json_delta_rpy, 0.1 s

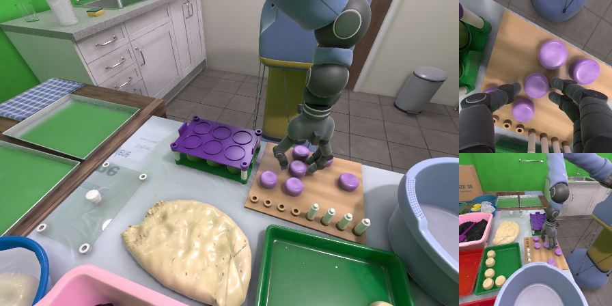R 677 31 48, 0 0 -100, -29 96 0, 54, tips 0 -39 176, 15 38 178, -15 38 178. Camera 1119 -44 520, -66 -20 -72, -27 96 -2

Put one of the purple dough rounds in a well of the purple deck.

{"arm": {"position": {"x": 0.4, "y": 0.1, "z": -2.4}, "grip": 0.30, "middle": {"middle_x": 0.0, "middle_y": -1.0, "middle_z": 0.0}}}
